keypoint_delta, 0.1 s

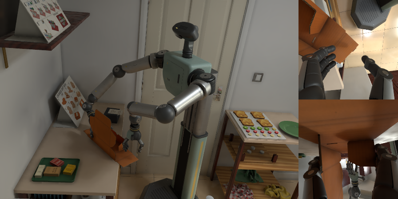R -261 1076 1590, 57 55 -62, 74 -2 67, 126, tips 0 -80 142, 23 74 147, 0 75 146, -23 77 145. L -22 1031 1363, -1 100 1, 98 1 -22, 67, tips 0 45 145, 23 -41 147, 0 -41 147, -23 -40 146. Base. Camera 1972, 4 44 90, 100 -8 0

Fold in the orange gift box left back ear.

R500502502504499503497499498t500505503i500498501m500496502r500498501 L499500503506499498497500500t500500500i500499500m500499500r500499500 B500500500
